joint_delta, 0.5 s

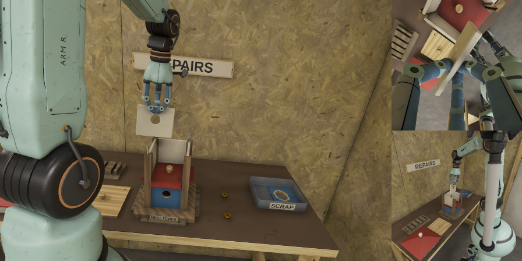R joints 19 -4 112 7 64 151, 357 -97 393, 4 6 -100, -99 -12 -4, 3, tips 0 -15 147, 6 4 145, -5 4 146. Torso joints 280. Base. Camera -339 -224 610, 93 -1 -37, 3 -100 9

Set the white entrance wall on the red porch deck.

R593517548516451461500t500517491i483489487m518488487 B500500500
